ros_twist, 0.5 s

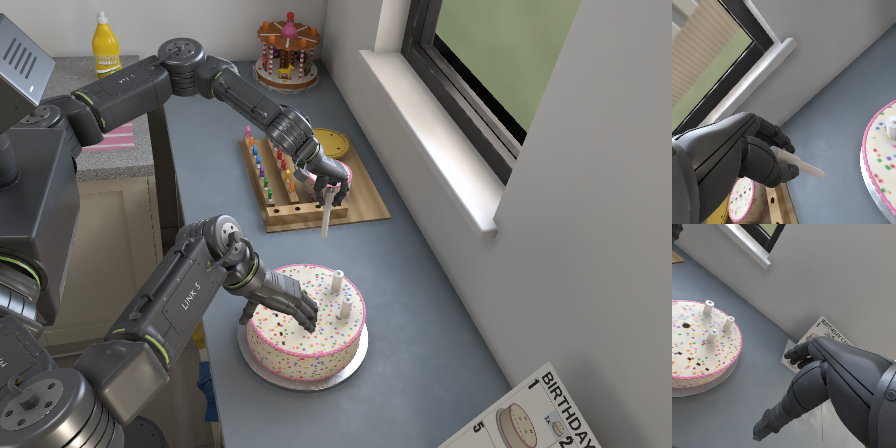R 462 -181 1181, 0 0 -100, 100 0 0, 81, tips 13 -10 103, 18 89 104, 3 90 105, -11 90 102, -24 88 86. L 610 186 1106, 1 1 -100, -99 -15 -1, 14, tips 12 -26 105, 20 -50 105, 5 -53 105, -9 -36 47, -18 -35 43. Base. Camera 371 -753 1909, 20 72 -67, 98 -16 12

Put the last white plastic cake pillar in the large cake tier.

right_twist: {linear: {x: 0.000, y: -0.001, z: 0.000}, angular: {x: 0.00, y: 0.00, z: 0.00}}
right_gripper: {position: 0.081}
right_thumb: {thumb_x: 0.000, thumb_y: 0.000, thumb_z: 0.000}
right_index: {index_x: 0.000, index_y: 0.000, index_z: 0.000}
right_middle: {middle_x: 0.000, middle_y: 0.000, middle_z: 0.000}
right_ring: {ring_x: 0.000, ring_y: 0.000, ring_z: 0.000}
right_little: {little_x: 0.000, little_y: 0.000, little_z: 0.000}
left_twist: {linear: {x: -0.080, y: -0.204, z: 0.021}, angular: {x: 0.01, y: -0.01, z: -0.25}}
left_gripper: {position: 0.000}
left_thumb: {thumb_x: 0.000, thumb_y: 0.000, thumb_z: 0.000}
left_index: {index_x: 0.000, index_y: 0.000, index_z: 0.000}
left_middle: {middle_x: 0.000, middle_y: 0.000, middle_z: 0.000}
left_ring: {ring_x: 0.000, ring_y: 0.000, ring_z: 0.000}
left_little: {little_x: 0.000, little_y: 0.000, little_z: 0.000}
cmd_vel: {linear: {x: 0.000, y: 0.000}, angular: {z: 0.000}}
